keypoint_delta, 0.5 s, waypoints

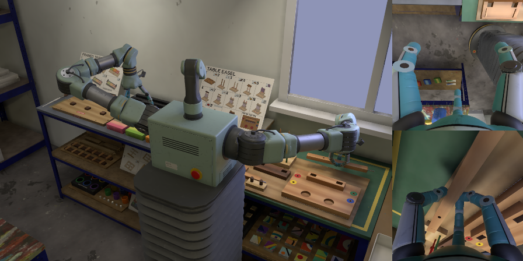R 634 1057 1484, 5 99 13, -46 14 -88, 16, tips 0 -30 147, 8 7 144, -3 6 145. L -313 781 1612, 0 100 0, 100 0 -4, 142, tips 0 82 147, 71 -41 147, -71 -41 147. Base. Camera 1131, -1 50 86, 100 3 0

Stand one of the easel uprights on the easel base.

R479492439467462579500474606t500517494i486490490m515487487 L500500499 B500500500
